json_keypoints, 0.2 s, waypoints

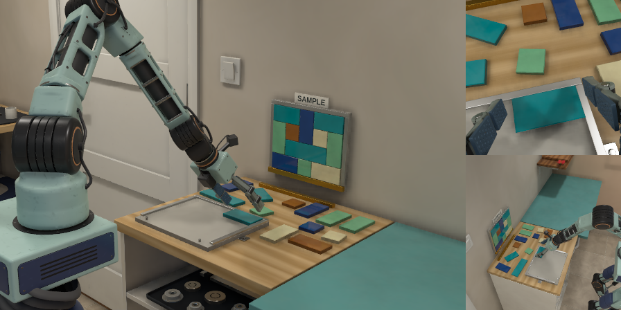R 609 23 59, 63 -10 -77, -2 -99 11, 104. Base. Camera -573 -982 640, 72 63 -28, 66 -75 2
{"arm": {"points": [533.6, 35.2, 152.0, 610.0, 85.2, 52.3, 607.8, -38.3, 66.2]}, "base": [0.0, 0.0, 0.000]}

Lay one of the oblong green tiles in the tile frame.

{"arm": {"points": [533.9, 35.1, 153.1, 610.1, 85.2, 53.2, 607.8, -38.4, 67.0]}, "base": [0.0, 0.1, 0.000]}
